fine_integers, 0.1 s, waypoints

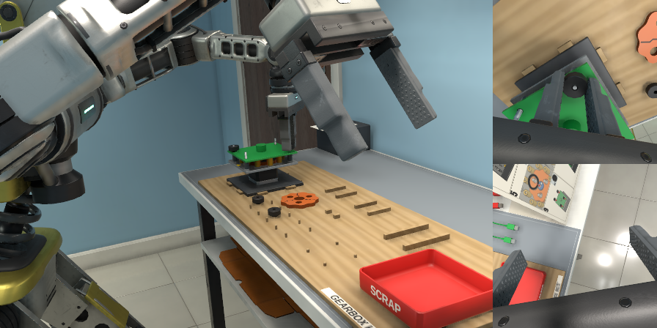R 470 -513 289, 37 -41 -83, -74 -67 0, 110. L 499 206 105, 0 0 -100, -48 -87 0, 23. Base. Camera 328 -906 378, 6 96 -27, 99 -9 -8
47010,-51350,28866,25594,-11367,7741,11000,49892,20604,10519,-30371,7844,-9,2338,0,0,0

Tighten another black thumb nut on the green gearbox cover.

47001,-51362,28865,25623,-11351,7715,11000,49919,20617,10511,-27242,15552,-30,1375,-39,0,1
